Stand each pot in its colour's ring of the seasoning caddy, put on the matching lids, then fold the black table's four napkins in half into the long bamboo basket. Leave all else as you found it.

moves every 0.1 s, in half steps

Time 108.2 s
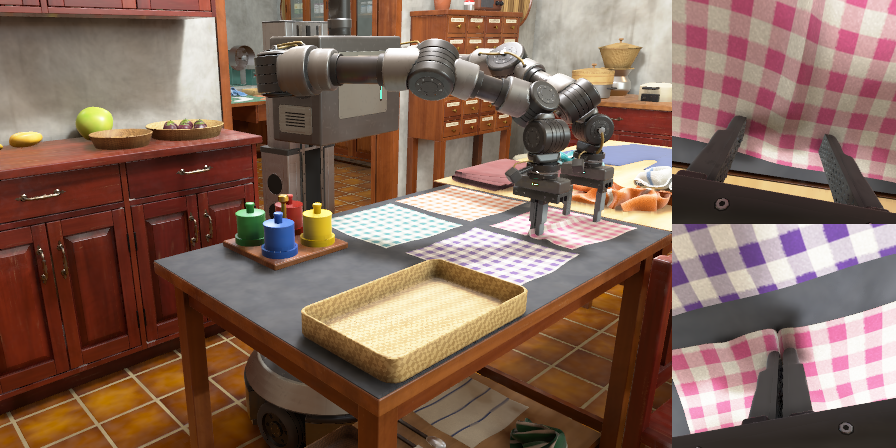C517 R613599557500600499438500578002e553510570 L650599587500600500437500578068e615512638

hold
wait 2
L500506498500500500497
hold
hold
L500504500500500500497
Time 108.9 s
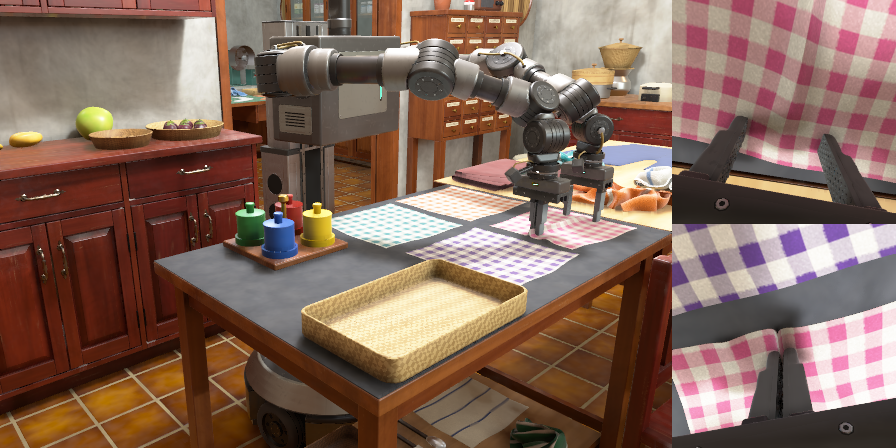C517 R613599557500600499438501578002e553510570 L650599587500600500437500578066e614512637

hold
L500506500500500500497
hold
L500504498500500500497
hold
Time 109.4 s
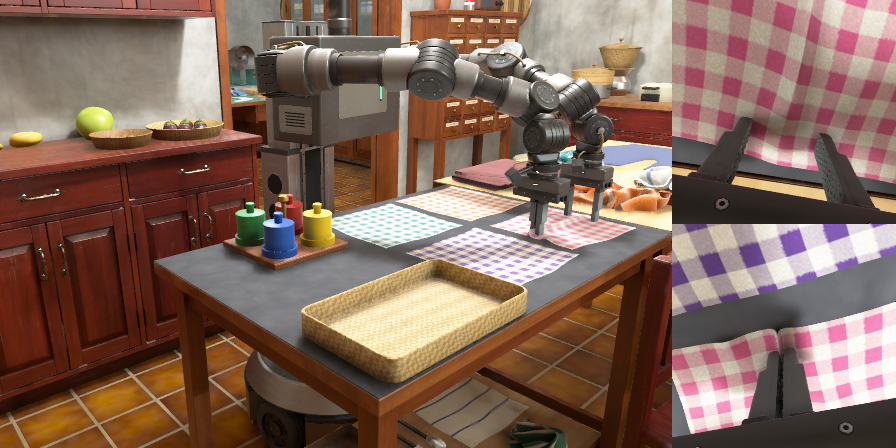C517 R613599557500600499438501578002e553510570 L650599587500600500437500578058e614512637

L500506500500500500497
hold
L500504500500500500497
hold
L500504498500500500497
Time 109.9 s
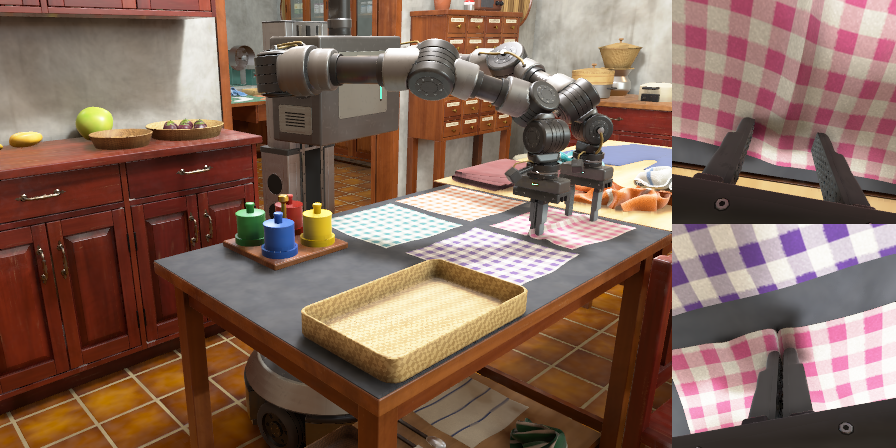C517 R613599557500600499438501578002e553510570 L650599587500600500437500578054e615512637

hold
L500504498500500502497
hold
L500504500500500500497
hold
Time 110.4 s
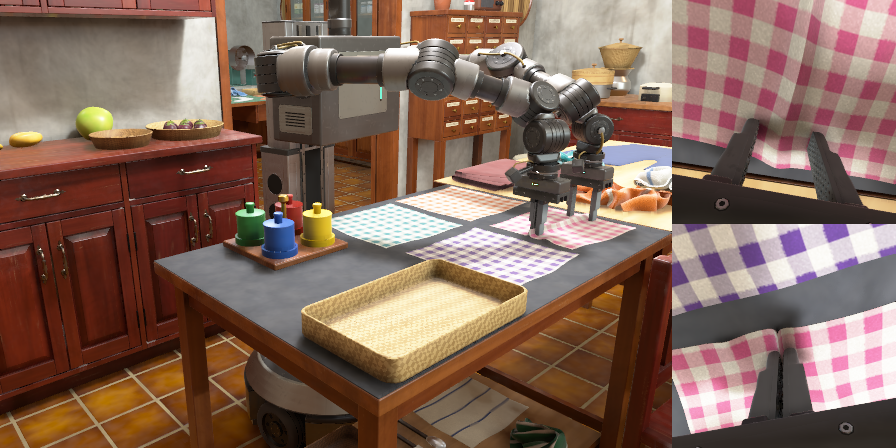C517 R613599557500600499438500578002e553510570 L650599587500600500437500578046e614512637

L500504500500500500497
hold
L500504500500502500497
hold
L500504500500500500497
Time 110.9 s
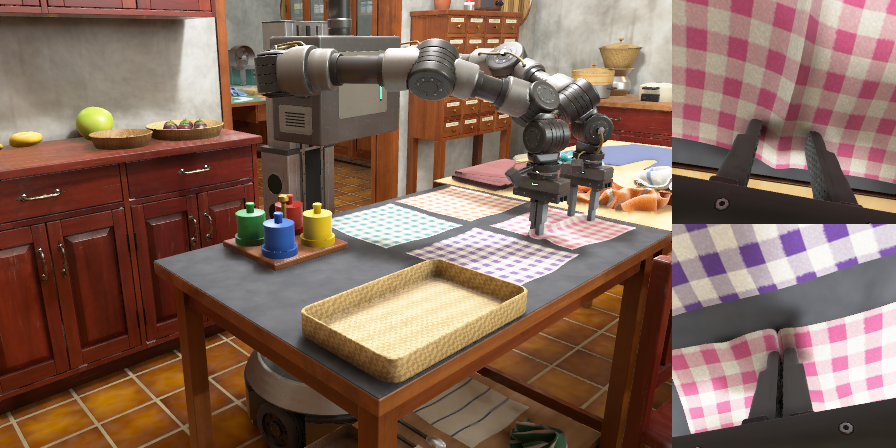C517 R613599557500600499438500578002e553510570 L650599587500600500438500578038e615512637

hold
L500504500500500500497
hold
L500504500500500500497
hold
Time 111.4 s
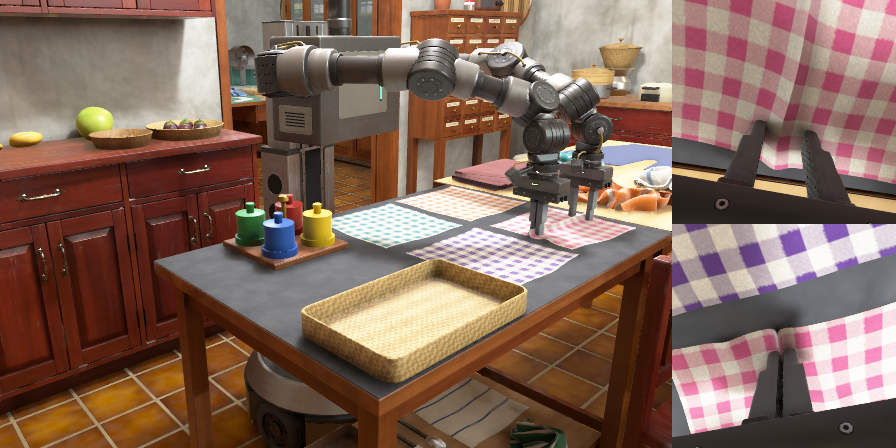C517 R613599557500600499438501578002e553510570 L650599587500600500438500578033e615512638

L502504498500500502497
hold
L500504498500500500497
L500506500
L500504500500500500497
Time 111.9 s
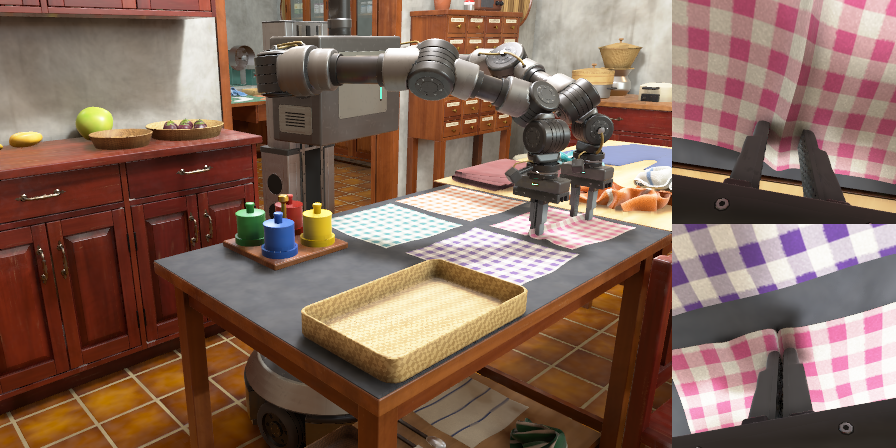C517 R613599557500600499438501578002e553510570 L650599587500600500437500578026e614512637

hold
L500506500500500500497
hold
L500504500500500500497
hold
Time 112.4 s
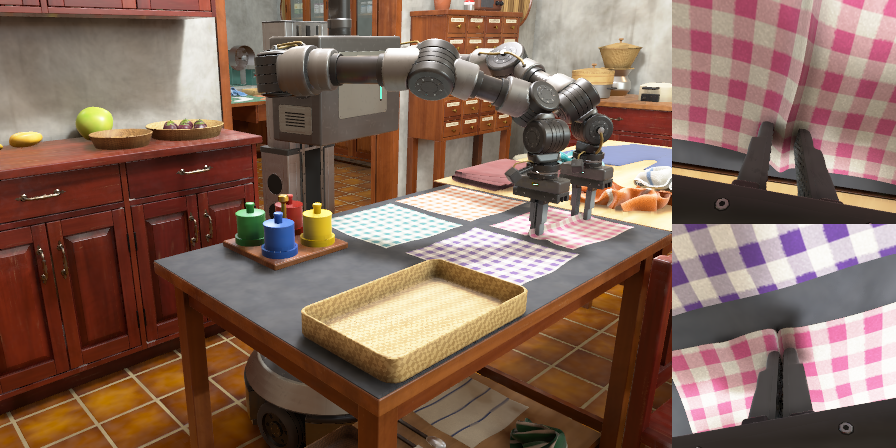C517 R613599557500600499438501578002e553510570 L650599587500600500437500578021e615512637

L500504500500500500497
hold
L500504500500500500497
hold
L502504498500500502497
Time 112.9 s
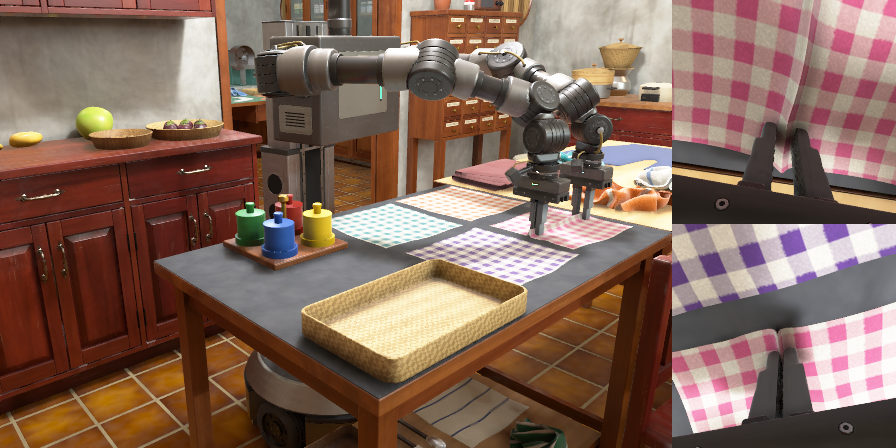C517 R613599557500600499438501578002e553510570 L650599587500600500437500578016e615512638

hold
L500504500500500500497
L500506500
L500506500500500500497
hold
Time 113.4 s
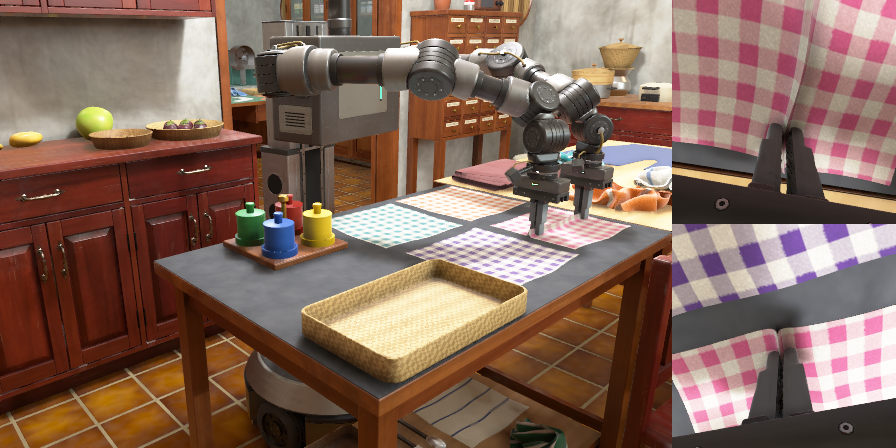C517 R613599557500600499438501578002e553510570 L650599587500600500437500578007e615512637

L500504500500500500497
hold
hold
hold
R500496500 L500496500
R500486500 L500486500
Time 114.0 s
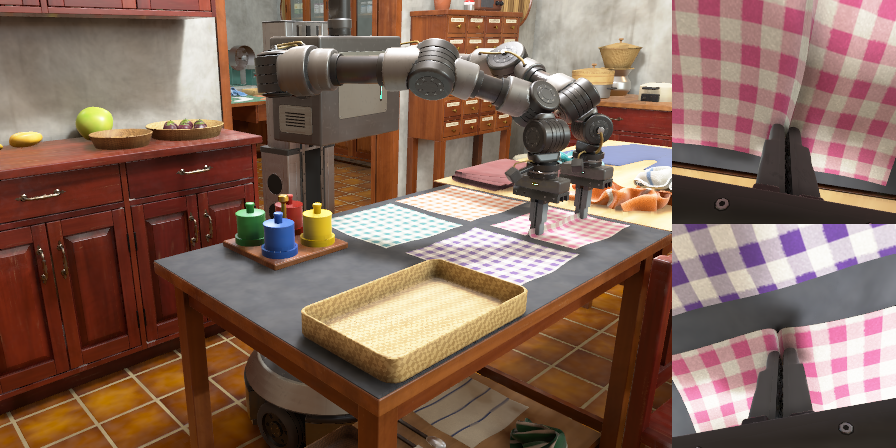C517 R613599557500600499438500578002e553510570 L650599587500600500437500578002e615512638

R500470500 L500470502
R498458502 L498456504
R496450502 L498448504
R494450503 L496448504
R494450503 L494450503
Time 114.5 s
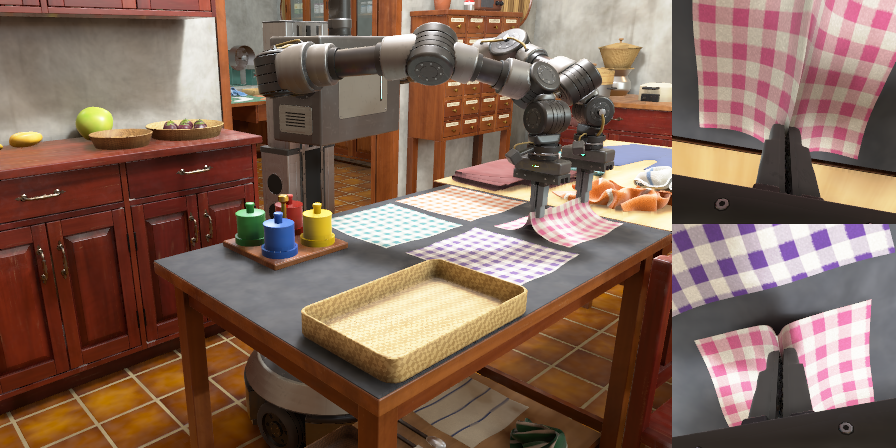C517 R612588558500600499438501578002e552502568 L649588588500600500437500578002e616504640

R493450505 L491452505
R491452509 L491452507
R489452509 L491452509
R489452509 L489452509
R489452507 L489452509
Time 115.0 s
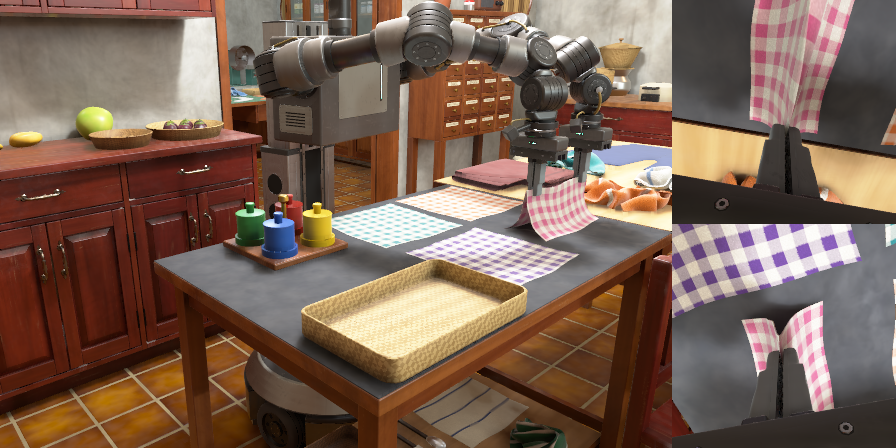C517 R610577559500600499438501578002e549492566 L647577589500600500437500578002e618494644

R489452507 L489452507
R489454509 L489454509
R491464507 L489464507
R493474505 L493474505
R496488502 L498488502
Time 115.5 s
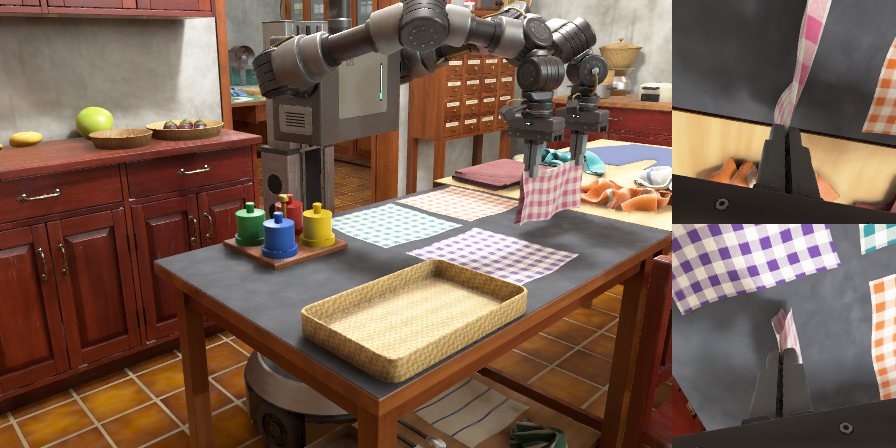C517 R608567561500600499438500578002e546484565 L645567591500600500437500578002e619487647

L500496500
hold
hold
hold
R496492500500498500500 L494494501
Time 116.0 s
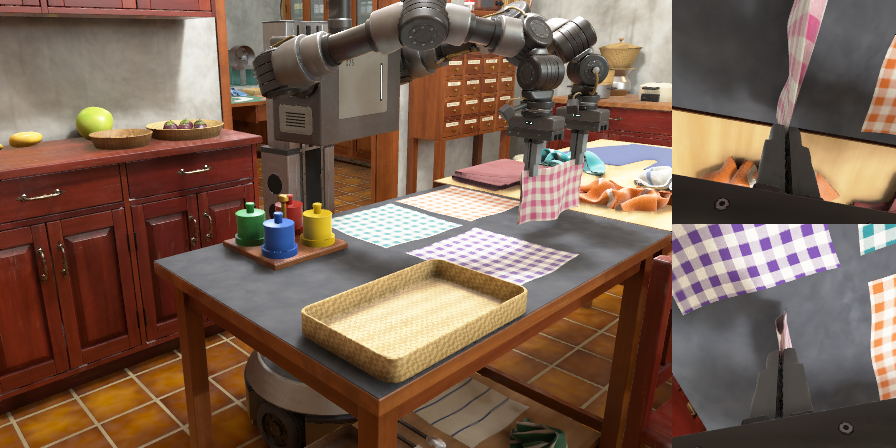C517 R607566561500600499438500578002e546484565 L645566591500600500437500578002e618486647

R490486499500496500500 L486486502502498500500
R480472498500492500500 L471472505500494500500e499468512
R472462497500490500500 L459460508500490500500e498452522
R466450496502488500500 L452450513500488500500e499448528
R464448496502486500500 L448448512500486500500e493448523
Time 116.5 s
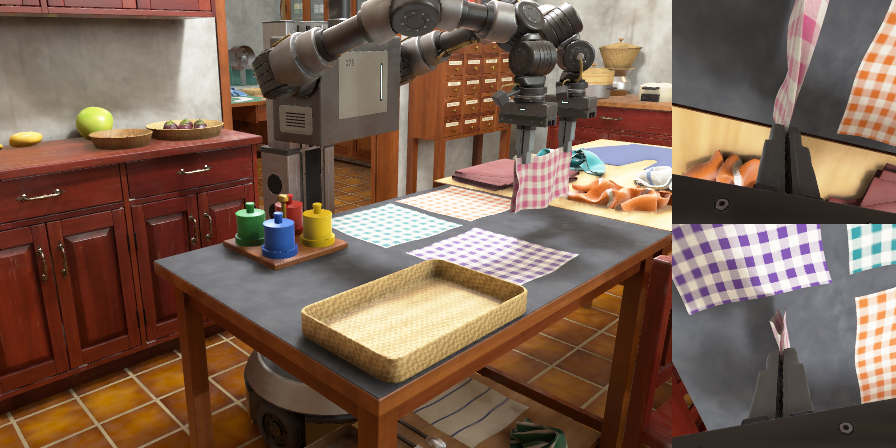C517 R602558560500600500432500573002e541477561 L636558592500600500432500573002e618478651

R464448494502486500500 L448448512500486502500e489448523
R464450494500486500500 L449448510500486502500e484446520
R464448496500486500500 L449448510500486500500e482448518
R464448496500486500500 L449448510500488500500e482454516
R466450496502488500500 L451450511500488500500e482458516
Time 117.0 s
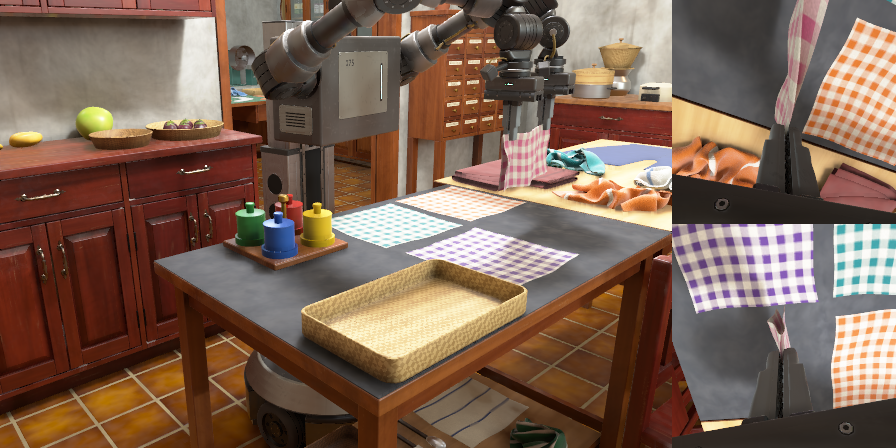C517 R594546559501600500424501565002e531466557 L624546595500600500424500566002e614465656

R468456497502488502500 L457456509502488502500e476458514
R476466495500490502500 L465466506502490502500
R486480498 L477480506
R494490499500498500500 L490492503500498500500
hold
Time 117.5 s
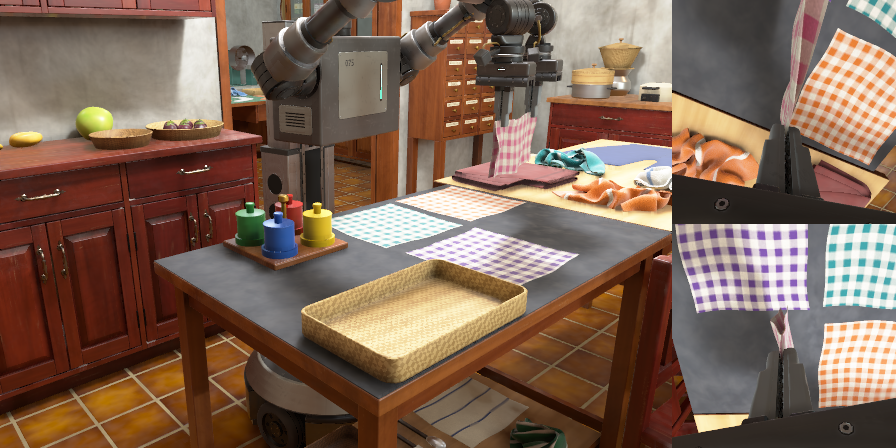C517 R588539558500600500420500560002e526460556 L617539596500600500420500560002e611459658

hold
hold
hold
B497500500
B488500500
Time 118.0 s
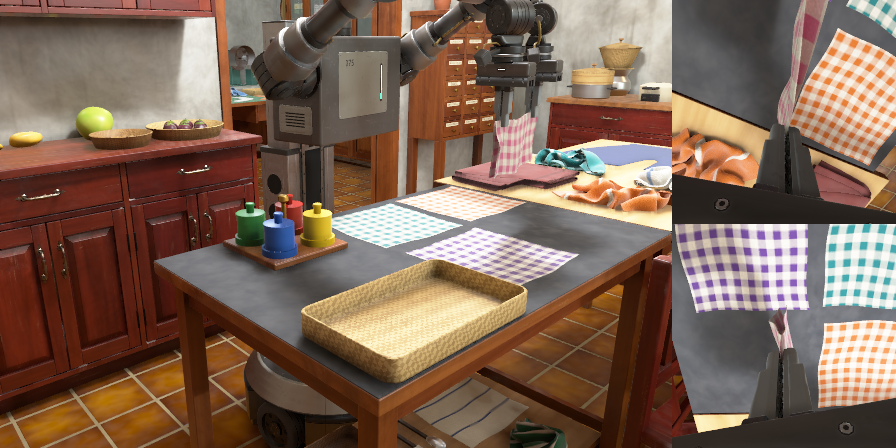C517 R588539559500600500420500560002e525460556 L617539596500600501420499560002e611459659

B475500500
B461500500
L491492507 B450500500
B442500499
B437500499
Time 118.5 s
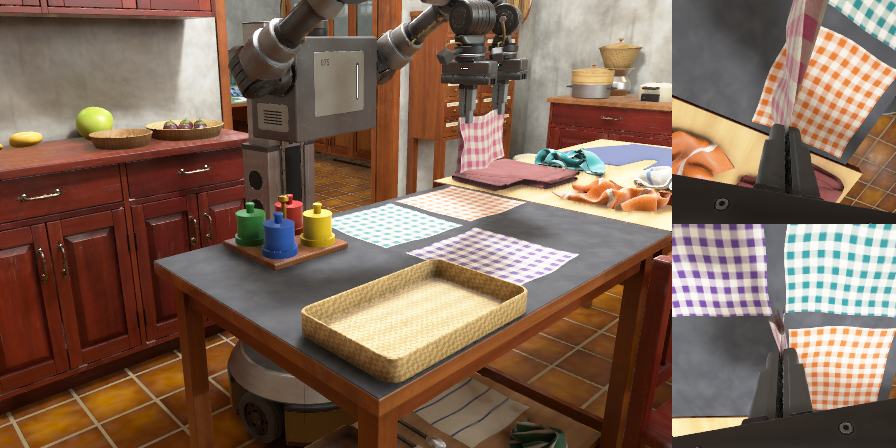C517 R573538572500600500420500560002e510460569 L601539610500600500420500560002e595459672

B435500500
B439500500
R500500500 B445500500
B454500500
B466500500
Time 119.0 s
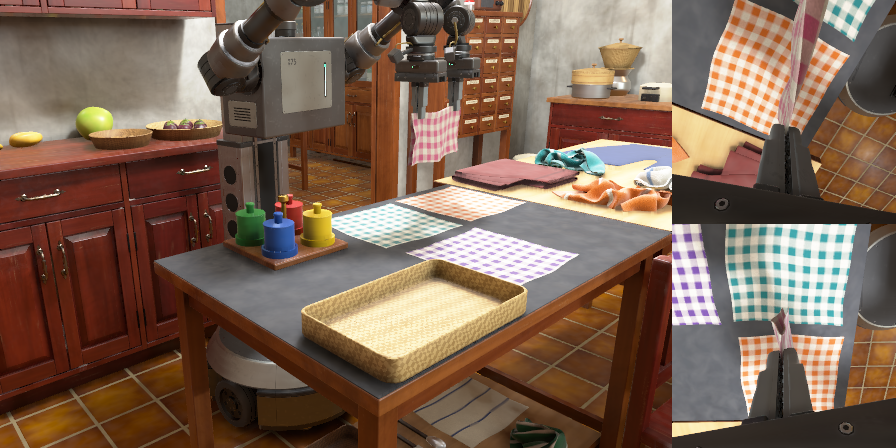C517 R548538593500600500420500560002e487460589 L576538631500600500420500560002e572459691

B481500500
B493500498
B499500493
B501500485
B501500475
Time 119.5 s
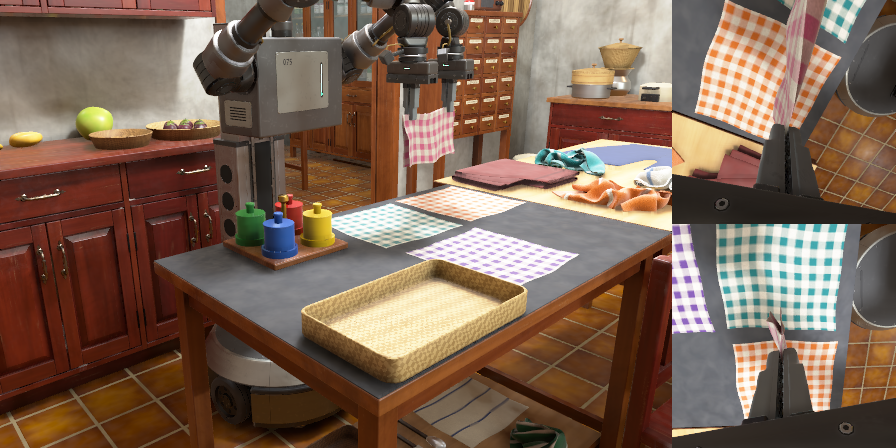C517 R543539591500600500422499562002e481460591 L573539629499600500422499563002e568459692

B500500466
R494498499 L496498498 B500500458
R496500498 B500500450
L498500498 B500500444
B500500437
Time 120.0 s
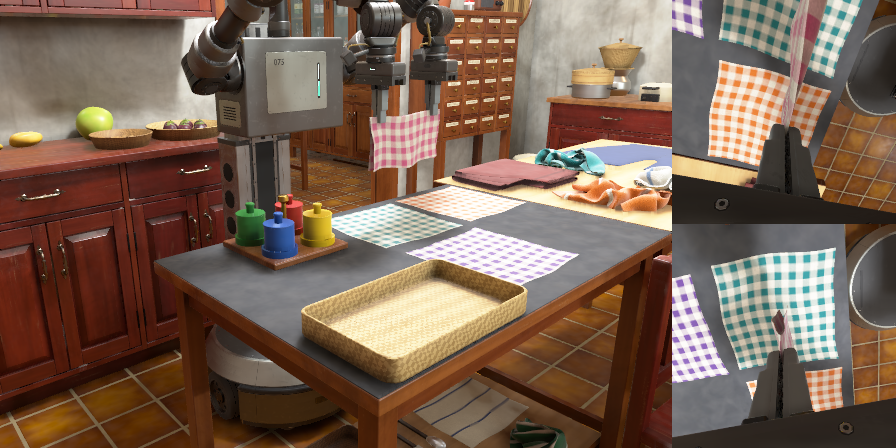C517 R522539577500600500433500574002e463460588 L558539609500600500434499575002e565459674

B500500431
B500500425
R496500500 B500500421
L498500500 B500500418
B500500416
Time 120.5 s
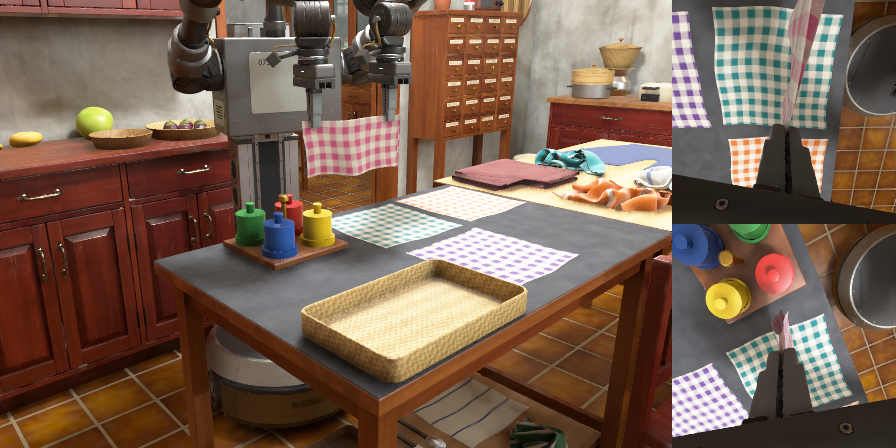C517 R484539563500600500456500590002e431460589 L527539584500600501457499590002e552459645

B500500413
B500500413
B500500413
B500500414
B500500417
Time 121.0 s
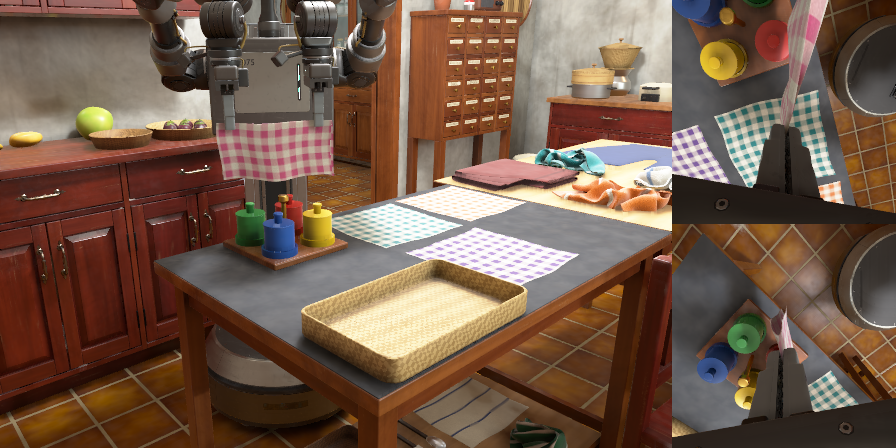C517 R444539559500600500483500599002e396460601 L490539567500600501484499599002e529459617

B500500420
B500500424
B500500430
B500500434
R502498500 B500500441
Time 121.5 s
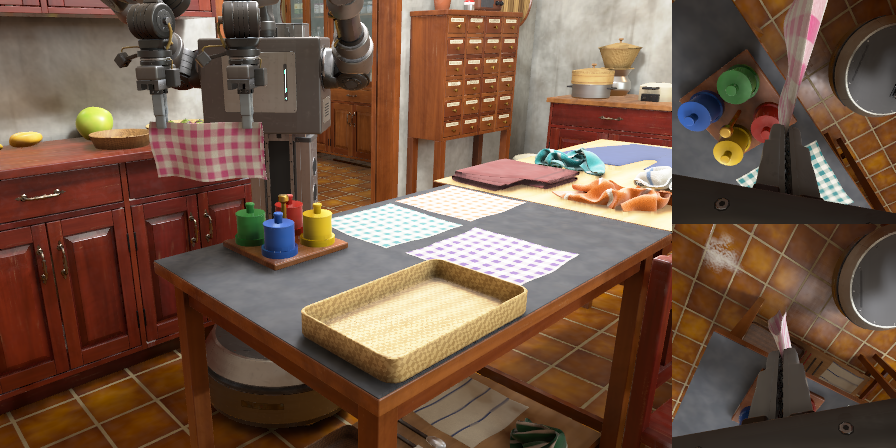C517 R403539568500600500512500599002e371460619 L450539562500600500513499599002e503459599

B500500449
B500500456
B500500464
R502500498 L504500498 B500500473
B500500482
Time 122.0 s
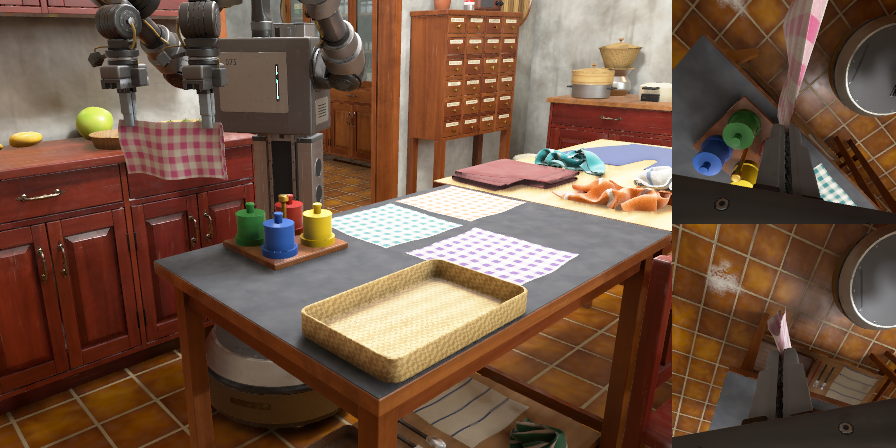C517 R385539576501600500525500597002e359460632 L431539564500600500526500597002e487459593

B500500490
R504500498 L504500500
hold
hold
hold
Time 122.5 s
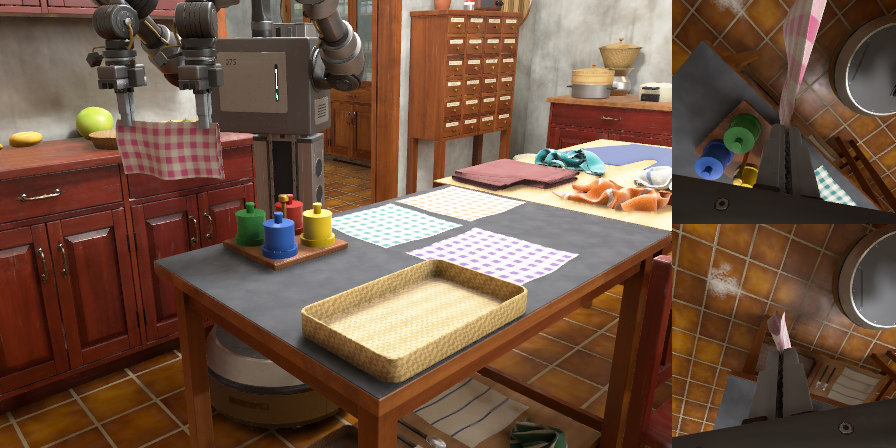C517 R384539576500600500526500596002e359460634 L430539564500600500527500596002e485459592

hold
hold
hold
hold
hold
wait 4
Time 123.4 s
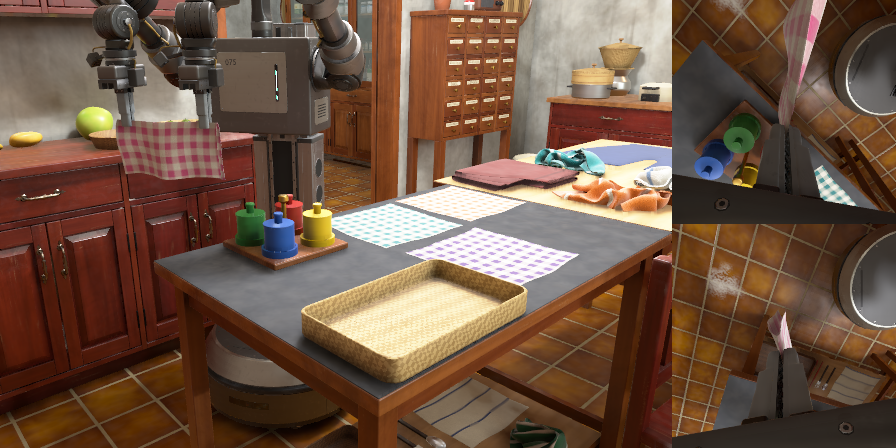C517 R384539576500600500526500596002e359460634 L430539564500600500527500596002e485459592

B502500503
B507500511
B515500523
R503502494 L502502496 B523501536
B530501547
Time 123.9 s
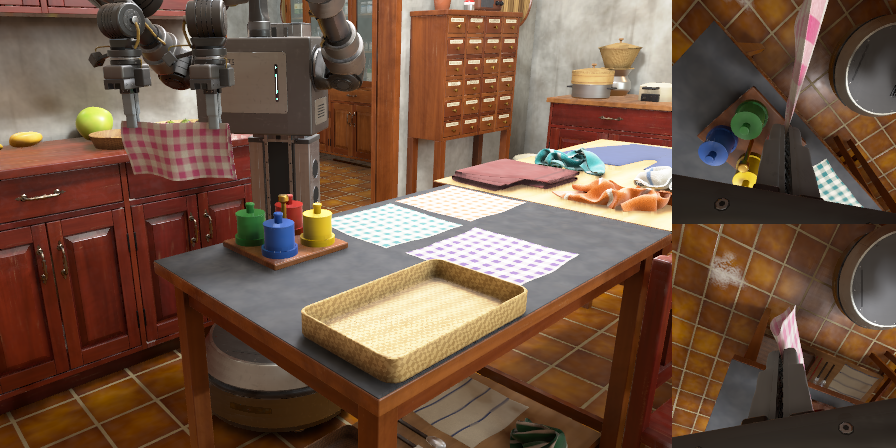C517 R392538565501600500519500598002e361460623 L438539556500600500519500598002e490459589

L505504494 B536502556
R504500498 B541502564
L502498500 B546503573
L504500498 B549504577
B551504581
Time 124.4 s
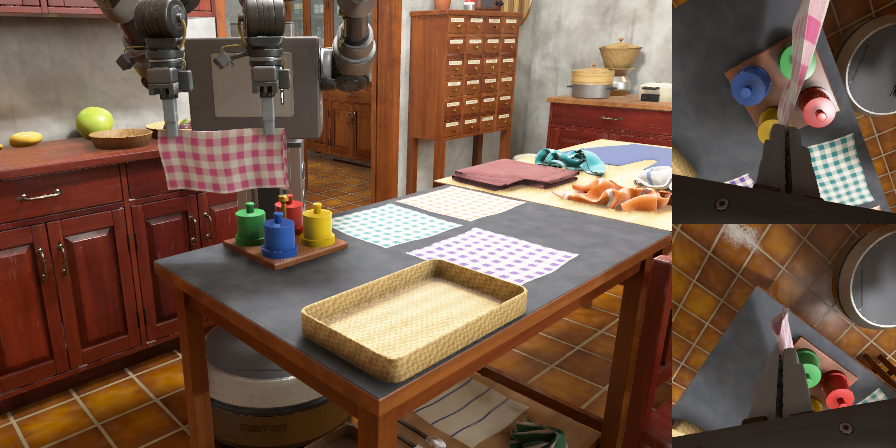C517 R424539532500600500494500600002e379460583 L471539535500600500494500600002e512459580

B553504581
R502500500 B552504580
B550504579
B548504575
B545503568
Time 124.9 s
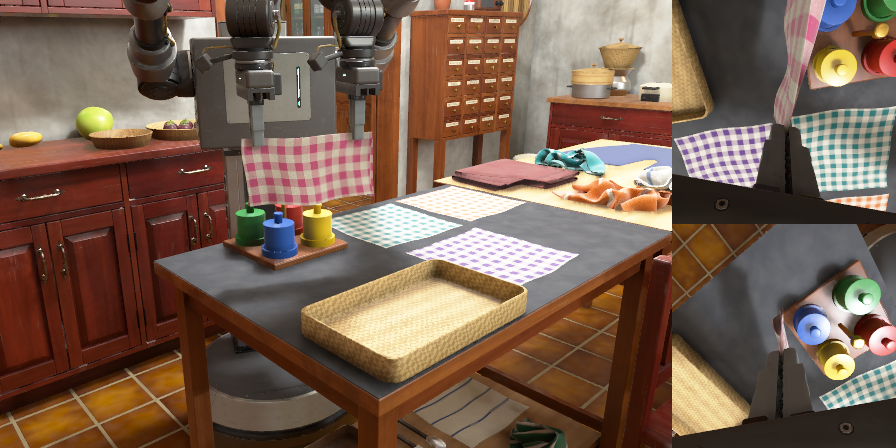C517 R469539505500600500466500594002e412461541 L514539522500600501466499594002e541459577

B540503561
B533502552
L496496504 B527502541
R495496506 B520501530
B512501519
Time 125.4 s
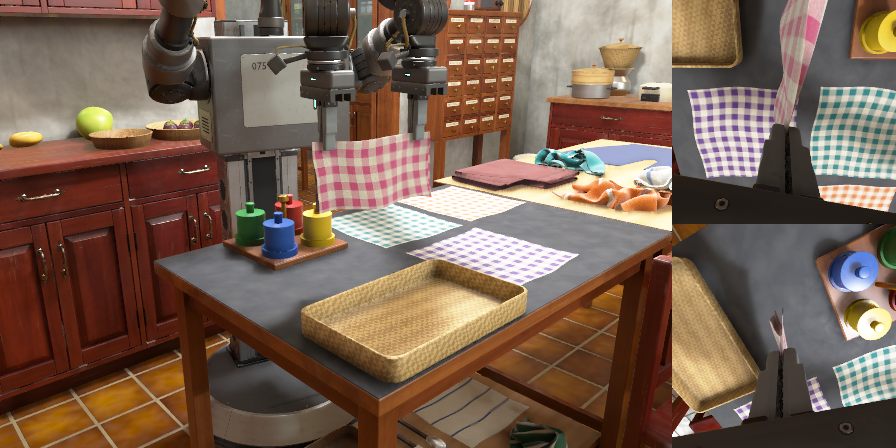C517 R496539496500600500452500588002e438460521 L538539519500600501453499588002e558459579

R494498499 L496498500
L494498501
hold
hold
hold
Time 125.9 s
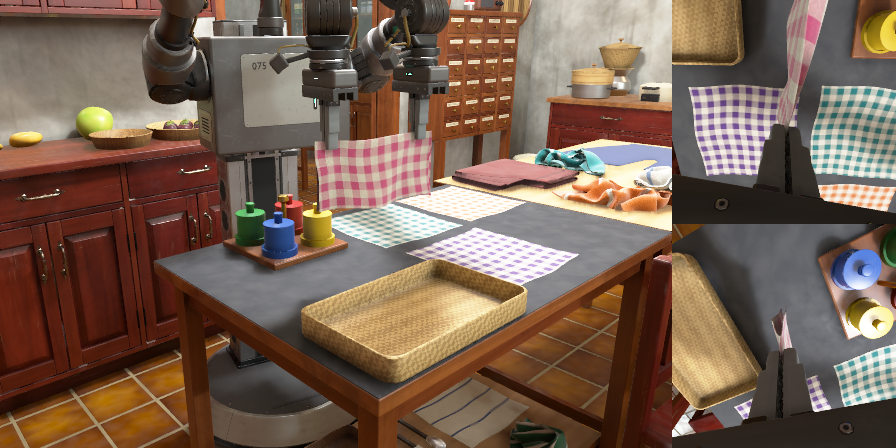C517 R497539496500600500451500587002e439460519 L539539519500600500452500588002e559459579

hold
hold
hold
B500500500
hold
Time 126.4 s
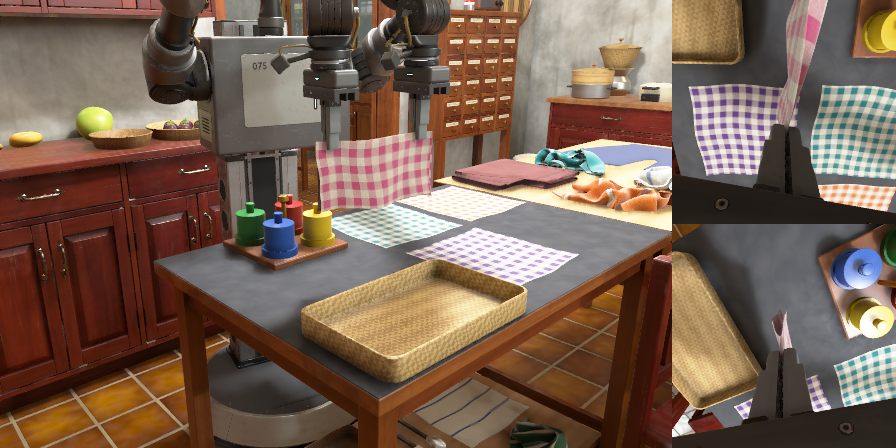C517 R498539496500600500451500587002e439460519 L539539520500600500451500587002e559459579

hold
hold
hold
hold
hold
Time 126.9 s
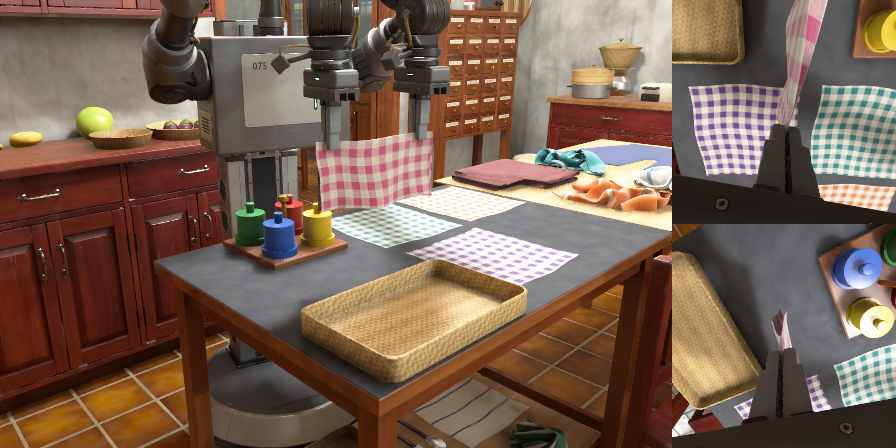C517 R498539496500600500451500587002e439460519 L539539520500600500451500587002e559459579

hold
hold
hold
hold
hold
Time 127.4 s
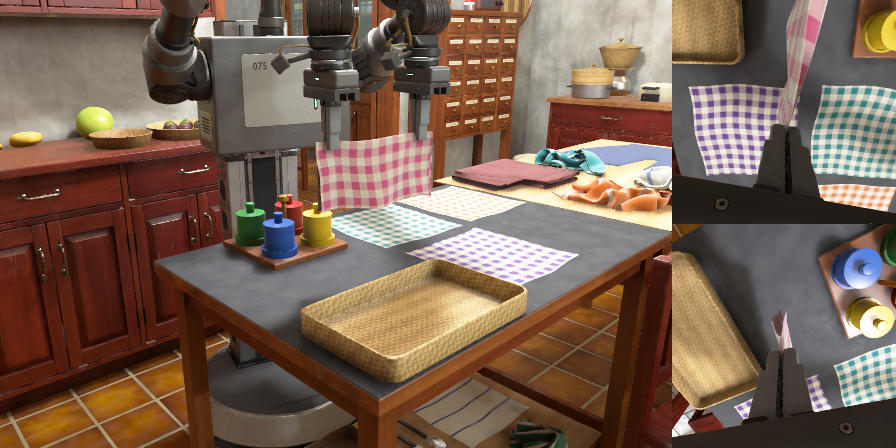C517 R498539496500600500451500587002e439460519 L539539519500600500451500587002e559459579

hold
hold
hold
R500500496 L500500496
R501502490498498498500 L501502490498500498500
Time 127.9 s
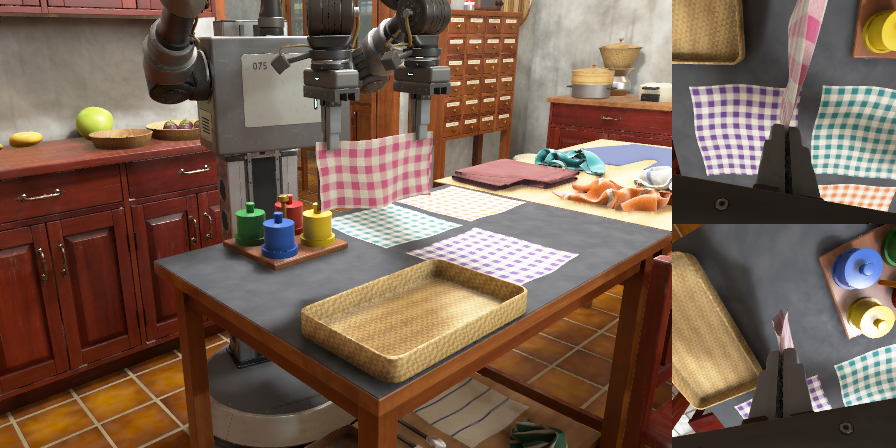C517 R498539496500600500451500587002e440461519 L539539519500600500451500587002e559459579

R504504478496498498500 L502504482496498498500
R506506466492498495500 L503506472494496495500
R509510453490496495500 L506510460490496495500
R510512445489496493500 L507512453489496493500
R513514435489494493500 L508512445489494493500
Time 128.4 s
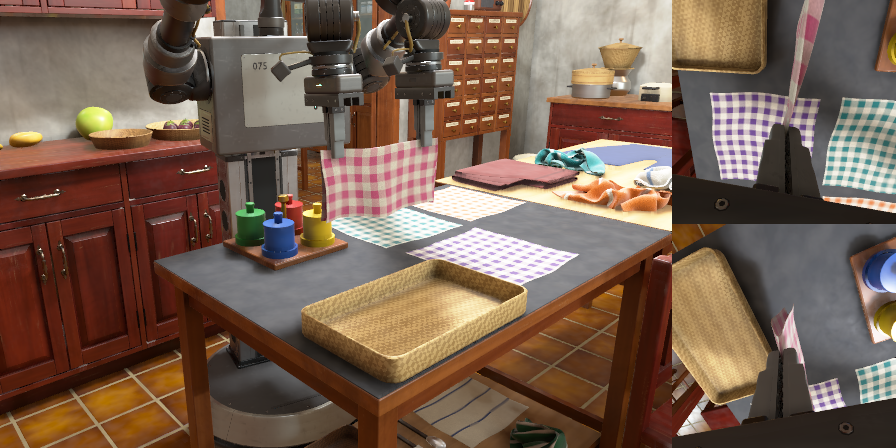C517 R500541485505600494448508585002e440463518 L540541510505600494449508586002e555461575

R513514433487494493500 L508512443487494493500
R516514431487494493500 L508514441487494493500
R516512431485494490500 L510512441487494491500
R516512431487494491500 L508512441487494491500
R512512429487494491500 L507512440487494493500
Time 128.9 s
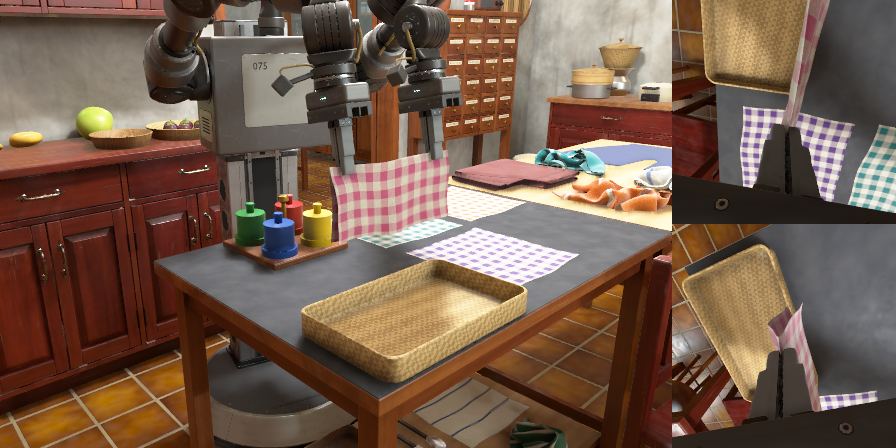C517 R504544469512598484445519581002e443468516 L543544497511598485446519582002e548467568

R514514429487494491500 L508512441487494493500
R516514431485494490500e510538483 L510512441487494493500
R515514433485494492500 L511514439485494490500
R515514433485494490500 L513516435483494488500
R522516432483494488500 L517518435481492486500
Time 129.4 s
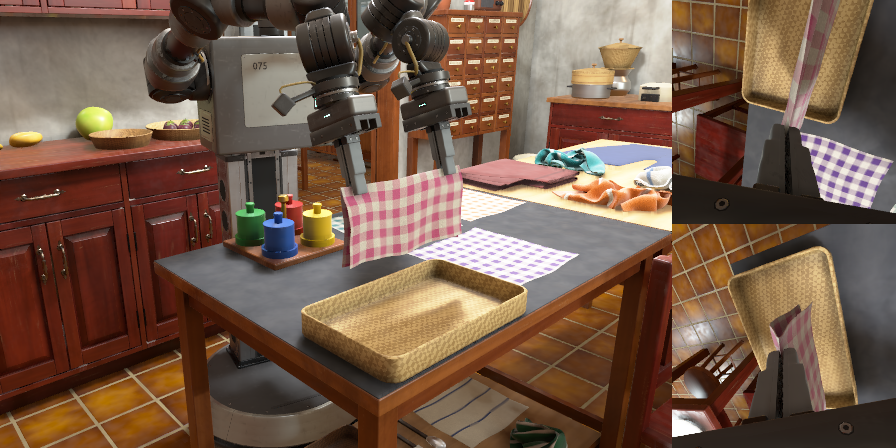C517 R508548450521594474443534575002e446478513 L546548480521594473443534575002e538476561

R525520434481496488500 L523520436479494486500e475558475
R531522439479496486500 L529526439478494483500e484560478
R536524444478496483500 L532530443476494481500e492558481
R538528446476496481500 L531526451478496481500
R538530448476496479500 L527526459478496483500
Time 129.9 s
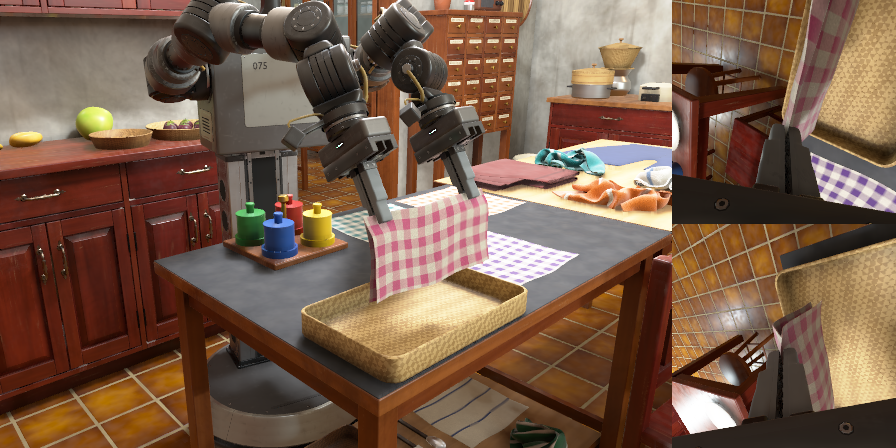C517 R516554435534584458446554565002e448488509 L553554466535584458446554565002e534490556

R535532454476496479500 L528528463478496481500e511542493
R532536461478496481500 L528538465478496483500e513550491
R525544471485496488500 L523546472485498488500e505556490
R518550480 L516548480e491556489
R511546489498500498500 L509546489498500498500e489552493
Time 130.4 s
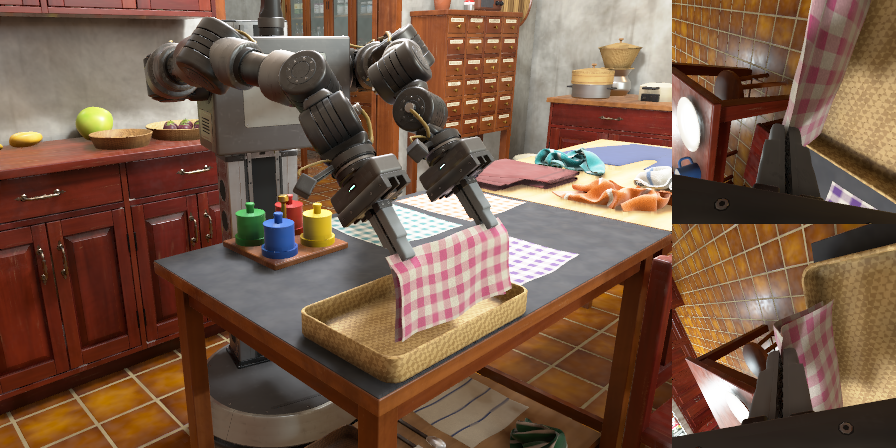C517 R523565427544575450451567556002e448500507 L559565459544575450451567556002e534502554

R507540495 L505540494e489540495
R502526498 L502526498
R500516500 L500516498
hold
R500502502
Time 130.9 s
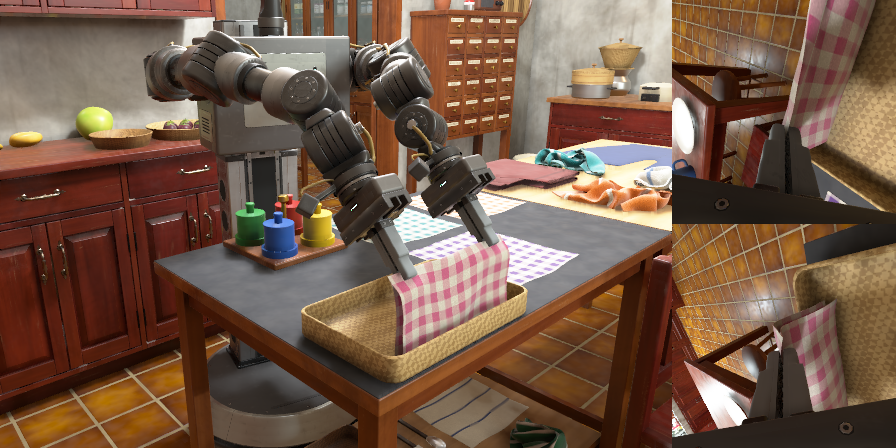C517 R523570427544574449451567556002e450506507 L559570458544574450451567556002e533509553

hold
hold
hold
hold
hold
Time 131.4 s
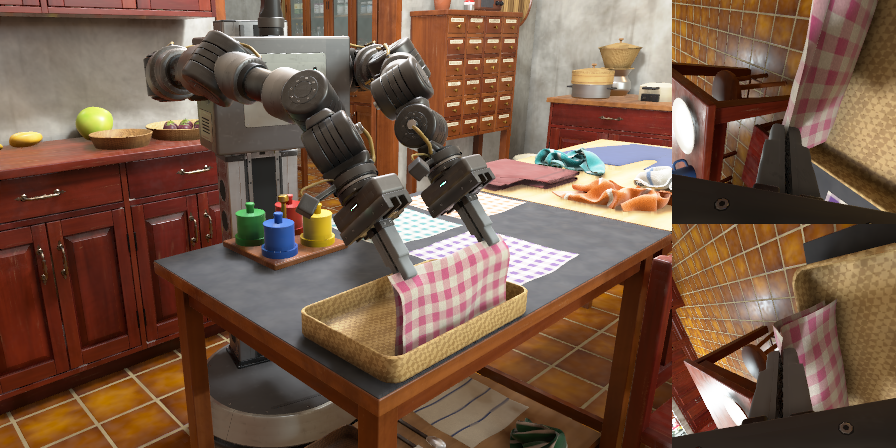C517 R523570427544574449451567556002e450506507 L559570458544574450451567556002e533509553

hold
hold
hold
hold
hold
